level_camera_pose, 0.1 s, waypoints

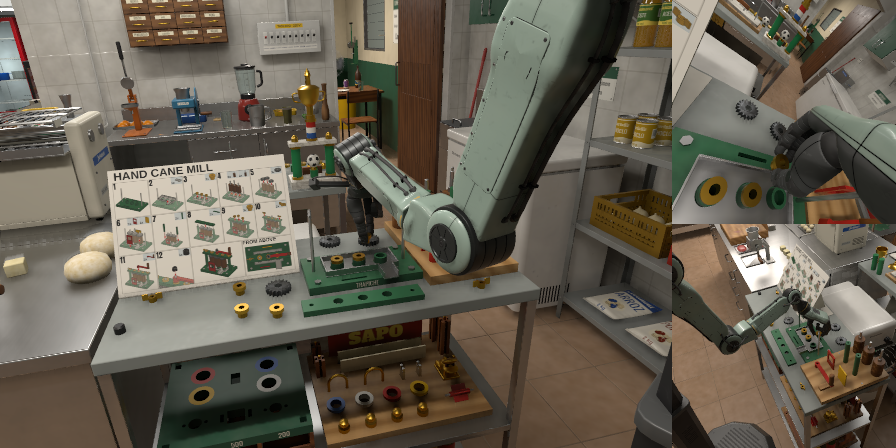R 49 457 1016, 10 100 -1, 14 0 99, 20, tips 19 35 148, 31 74 150, 7 75 150, -13 50 68. Camera 515, -2 39 92, 100 5 0
R512614504510600499514500599020t500500500i500500500m500500500r500500500

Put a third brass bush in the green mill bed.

R520614496510599500499500600006t501517495i498490497m500491497r500500499
